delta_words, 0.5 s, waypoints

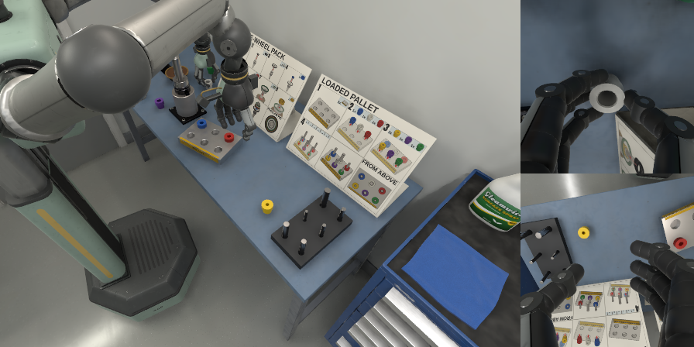R -56 538 579, 0 100 -1, -58 1 81, 50, tips 0 -35 145, 23 33 146, 0 33 147, -23 33 146. L -241 829 1199, -1 100 0, 87 1 50, 32, tips 0 26 144, 23 -8 147, 0 -24 146, -23 -10 147. Base. Camera 1667, 0 78 62, 100 0 0

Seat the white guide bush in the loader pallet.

R close 1t500500500i500500500m500500500r500500500 L right 9 up 47 near 19 ccw 2 close 15t500487496i500507497m500507498r500509497 B500500500
